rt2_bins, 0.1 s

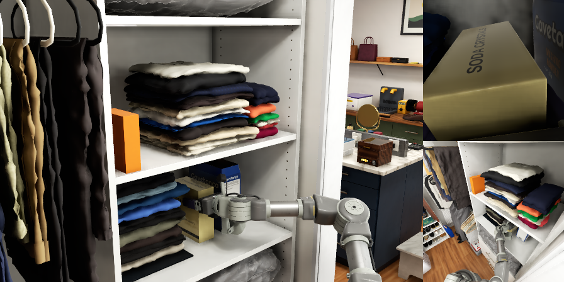R 703 -1 1286, 99 0 -14, 0 -100 0, 73. Camera -425 895 1859, 73 -63 -25, -65 -76 -1

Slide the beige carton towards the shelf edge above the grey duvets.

0 121 129 131 128 128 128 81
